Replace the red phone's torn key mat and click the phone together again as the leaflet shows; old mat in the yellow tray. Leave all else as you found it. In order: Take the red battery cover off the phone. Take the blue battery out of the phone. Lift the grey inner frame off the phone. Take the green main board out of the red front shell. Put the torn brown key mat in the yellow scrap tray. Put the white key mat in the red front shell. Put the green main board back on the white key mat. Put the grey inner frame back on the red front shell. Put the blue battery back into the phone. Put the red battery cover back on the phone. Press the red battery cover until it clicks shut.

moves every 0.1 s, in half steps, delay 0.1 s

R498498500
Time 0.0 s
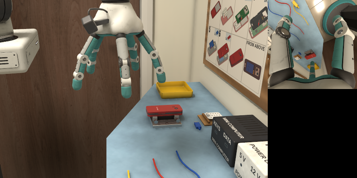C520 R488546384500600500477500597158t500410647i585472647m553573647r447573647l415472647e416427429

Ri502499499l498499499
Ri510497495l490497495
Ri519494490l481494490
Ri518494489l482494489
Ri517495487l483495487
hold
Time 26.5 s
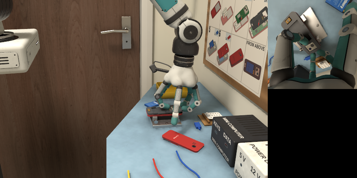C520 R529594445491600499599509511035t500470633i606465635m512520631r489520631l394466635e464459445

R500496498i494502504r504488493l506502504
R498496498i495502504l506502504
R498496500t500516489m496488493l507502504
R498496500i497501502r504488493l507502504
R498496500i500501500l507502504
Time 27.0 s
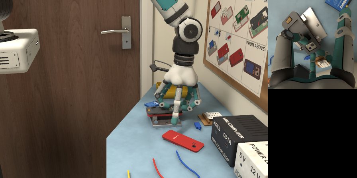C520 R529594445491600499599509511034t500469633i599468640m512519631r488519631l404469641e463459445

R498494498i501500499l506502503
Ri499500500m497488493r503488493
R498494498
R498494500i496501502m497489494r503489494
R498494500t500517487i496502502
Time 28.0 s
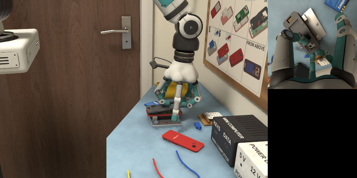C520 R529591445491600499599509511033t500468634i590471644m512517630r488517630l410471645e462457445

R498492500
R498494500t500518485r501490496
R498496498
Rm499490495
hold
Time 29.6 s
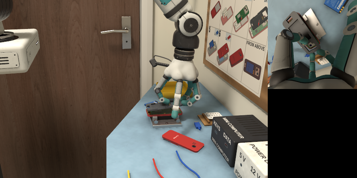C520 R529590445491600499599509511033t500468634i611464630m512517630r488517631l389464630e461456445

R493490488500494500500
R482486471502484498500
R469484450502474496500
R454486425502462496500
R440494405504450496500t500508495m499496498r501496498
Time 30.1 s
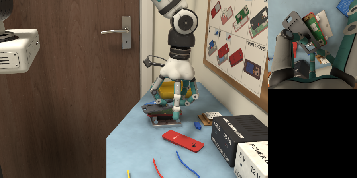C520 R525587438493600498597507525034t500468634i612464630m512518631r488518631l388464629e458452443

R434500394504444496500
R434504392502442494500
R438514399502446494500
R445524413502454496500
R460538438500466498500
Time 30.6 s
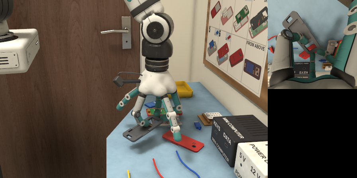C520 R508589411499600500573501568034t500468634i612464630m512517631r488517631l388464629e450445429

R474546461500478498500
R487546483
R494540494500496500500
R498530500
R498518500
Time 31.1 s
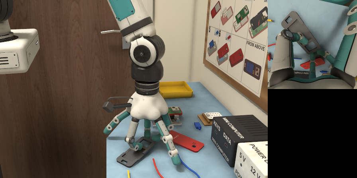C520 R504600404500600500562500578035t500469633i612464630m512519632r488519632l388464629e453451422

R498508500
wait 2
Rt500505498m499495497r501495497
Rt500502499m500498499r500498499
Rt500500501m500501500r499500500
Rt500499501r499500500
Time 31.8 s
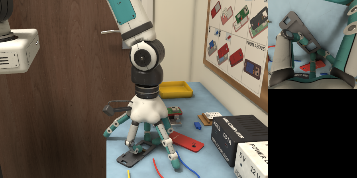C520 R504602404499600500562500578037t500469632i612464630m512521633r488521633l388464629e454452422

Rt500499502m501501500r499501500
Rt500498503
Rt500495506m503502500r498503500
Rm504504500r496504500
Rt500494506
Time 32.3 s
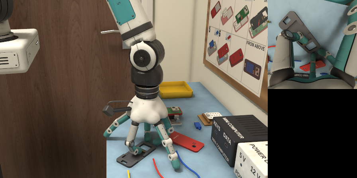C520 R504602404500600500563500578042t500467635i612464630m514523633r486523633l388464629e454452422

Rt500495503
Rt500496501
Rt500495500
Rt500495500
Rt500497499
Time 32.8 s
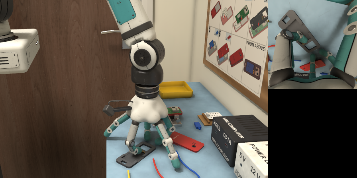C520 R504602404500600500563500578048t500465636i612464630m517526633r483526633l388464629e454452422

Rt500499498
Rt500499499
Rt500501501r500501500
Rt500502501m502502501r498502501
Rt500502502i501499500
Rt500502501
hold
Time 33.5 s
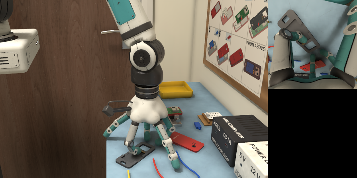C520 R504602403500600500563500578051t500465635i613464629m518527634r482527634l388464629e454452422

hold
Rt500501499i500501500
R500498500t500503499m499497499r501497499l499499500
R500492500t500506498m498495499r502495499
R500480504500502498500t500505498i501499498
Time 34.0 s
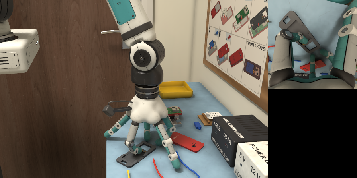C520 R504602404500600500563500578048t500468634i611465631m518526634r481526634l386463628e454452422

R507464518500510500500m498497499r502497499
R516452535500518500500m498497499r502498499
R531442558500530500500m499498500r502498500
R543440578500542500500t500501500
R554446595500552500500t500502499m500499499r500499499
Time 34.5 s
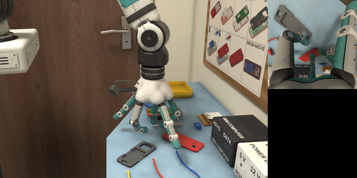C520 R509591413500600500575500566038t500472632i608465633m516521633r484522633l387463629e451447427

R560458605500556500500t500501500i504499496m500501500r500501500
R560476605502556500500t500501500m499500500r501500500
R554494595502552500500r500500501
R543512578502544500500
R531522556502532500500
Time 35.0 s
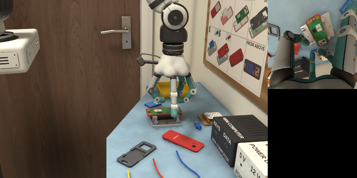C520 R524584439500600499597500523036t500474632i608465633m515521632r485521633l387463629e453447441

R518522533502518498500
R507514514500508498500
R500504504
R498500500
hold
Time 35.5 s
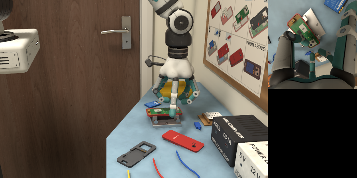C520 R528588445500600499599500511036t500474632i608465633m515521632r484521633l387463629e458451445

hold
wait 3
R498502498
R500506498
R500514498
R500518500
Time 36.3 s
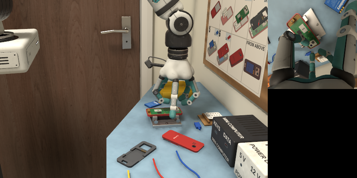C520 R528589445500600500599500511036t500474632i608465633m515521632r484521633l387463629e458452445

R498520500
R498520500
R498516498
R498510498
R498502498502500500500
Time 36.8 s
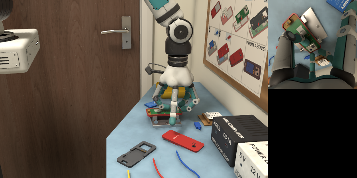C520 R528595445500600500599500511036t500474632i608465633m515521632r484521633l387463629e461455445

R498500500
hold
hold
Rt500501500m499498500r501498499
Rt500505500m498496500r503495499
Rm497496500
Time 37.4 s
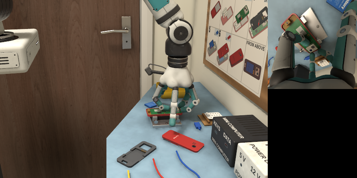C520 R528595445500600500599500511034t500474632i608465633m514520633r485520633l387463629e461455445

Rt500504500m497496500r503496500
Rt500504500m497496500r503497500
Rt500504500m497496500r503497500
Rt500504500m497496500r503496500
Rt500500499m499499499r500499499
Rt500502498i501499499m499498497r501498498l503501503
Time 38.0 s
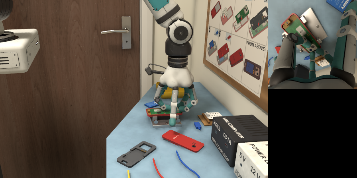C520 R528595445500600500599500511022t500481633i608465633m510515634r489515633l387463629e461455445

Ri499500501l505502505
Rt500504498i498501502m499497498r502497498l506502506
Rl505502505
Ri498501502
R500496498
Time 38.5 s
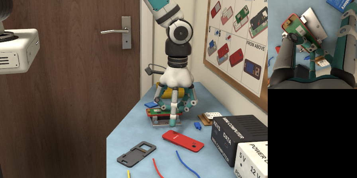C520 R528595445500600500599500511021t500481632i607465635m510515632r490515633l393465635e461455445

R500490498m499496499l502501501
R498482498500498500500
R490470495500492500500i499500501r500496498l503501502
R479460489500484500500l505501503
R463464478500470500500
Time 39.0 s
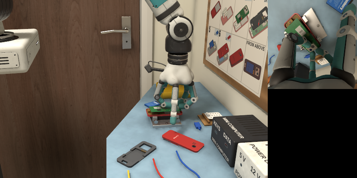C520 R528592445500600500599500514021t500481632i605466636m510515633r490515633l397467637e459453445

R444474465500454500500l504501503
R425490454500438500500
R415502449500426500500
R411518447500422500500
R413530449498426500500m500496497l499500499
